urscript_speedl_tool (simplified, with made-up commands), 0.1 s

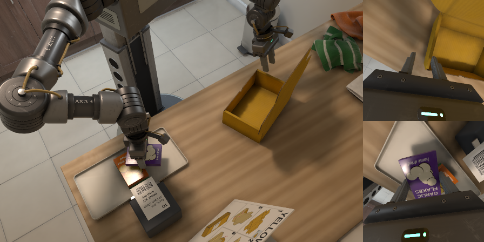R -165 896 463, 0 100 0, -3 0 -100, 74. L 292 858 811, 28 94 -20, -59 0 -81, 40. Base. Camera 1825, -4 83 55, 100 5 0

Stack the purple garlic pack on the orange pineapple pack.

right: speedl(in_tool([-0.042, 0.032, -0.001, 0.00, 0.01, 0.67]), a=5)
right: rq_move(91)
left: speedl(in_tool([0.000, 0.000, 0.000, 0.00, 0.00, 0.00]), a=5)
left: rq_move(162)
set_base([0.000, 0.000, 0.00])
